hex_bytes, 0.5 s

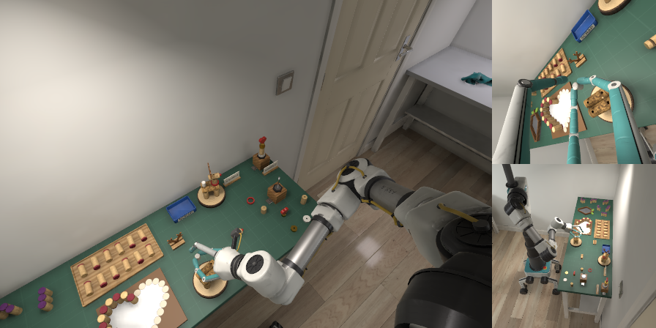R -152 801 314, -66 64 39, 55 77 -32, 21, tips 0 -22 199, 12 7 200, -12 7 200. Base. Camera 940, 0 76 65, 100 0 0

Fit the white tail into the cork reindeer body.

6EE91D7477EE7F17F6F78800800800800800800800800800800800800
